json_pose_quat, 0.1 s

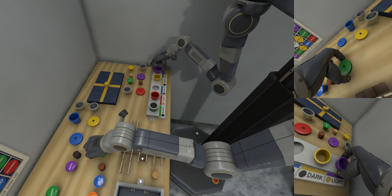R 297 -424 38, 1 0 -100, 91 -42 1, 36, tips 16 21 125, 23 72 125, 6 72 125, -10 42 58, -22 41 52. L 625 51 15, 1 -1 -100, -97 26 -1, 61, tips 15 -8 124, 24 -84 125, 7 -85 126, -10 -40 66, -21 -39 60. Base. Camera 484 261 595, -11 -63 -77, -99 13 4
{"right": {"position": [0.297, -0.424, 0.038], "rotation": [0.006, 0.843, 0.537, 0.005], "gripper": 0.036, "thumb": [0.016, 0.021, 0.125], "index": [0.023, 0.072, 0.125], "middle": [0.006, 0.072, 0.125], "ring": [-0.010, 0.042, 0.058], "little": [-0.022, 0.041, 0.052]}, "left": {"position": [0.625, 0.051, 0.015], "rotation": [0.004, -0.609, 0.793, -0.006], "gripper": 0.061, "thumb": [0.015, -0.008, 0.124], "index": [0.024, -0.084, 0.125], "middle": [0.007, -0.085, 0.126], "ring": [-0.010, -0.040, 0.066], "little": [-0.021, -0.039, 0.060]}, "base": [0.000, 0.000, 0.000]}

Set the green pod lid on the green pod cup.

{"right": {"gripper": 0.037, "thumb": [0.016, 0.020, 0.125], "index": [0.024, 0.074, 0.125], "middle": [0.006, 0.073, 0.125], "ring": [-0.010, 0.042, 0.057], "little": [-0.021, 0.041, 0.052]}, "left": {"position": [0.626, 0.051, 0.014], "rotation": [0.004, -0.609, 0.793, -0.007], "gripper": 0.042, "thumb": [0.015, -0.016, 0.124], "index": [0.024, -0.077, 0.125], "middle": [0.007, -0.078, 0.126], "ring": [-0.010, -0.041, 0.066]}}
